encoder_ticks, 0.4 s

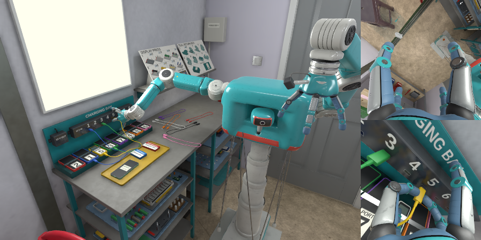R joints 49 99 -82 86 -145 72 30, 338 -832 158, 0 -91 -42, -100 0 0, 11, tips 0 -12 111, 75 0 122, 0 12 111, -75 0 122. L joints 127 35 -104 30 -52 114 -69, 538 219 488, 0 -1 -100, 0 -100 1, 126, tips 0 73 123, 73 0 123, 0 -73 123, -73 0 123. Torso joints 512. Base. Camera 1174 226 741, -75 -50 -42, -55 83 -2
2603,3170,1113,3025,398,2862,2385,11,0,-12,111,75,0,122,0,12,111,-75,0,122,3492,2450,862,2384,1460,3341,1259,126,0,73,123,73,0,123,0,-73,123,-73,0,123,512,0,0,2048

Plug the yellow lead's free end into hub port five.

2603,3171,1114,3018,399,2857,2381,0,0,4,96,75,0,122,0,-12,88,-76,0,121,3492,2448,862,2383,1460,3341,1259,126,0,73,123,73,0,123,0,-73,123,-73,0,123,512,0,0,2048
